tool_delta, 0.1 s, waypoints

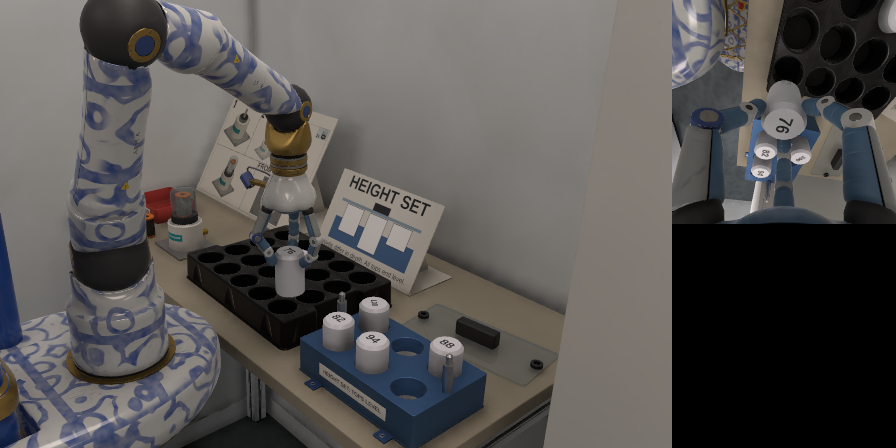R -69 508 1067, 0 100 0, 91 0 42, 44, tips 0 -30 146, 26 15 146, -26 15 146. Base. Camera 673, 1 39 92, 100 -2 0

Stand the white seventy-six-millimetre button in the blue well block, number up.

R413520467500500499486t500511496i485491494m515491494 B500500500
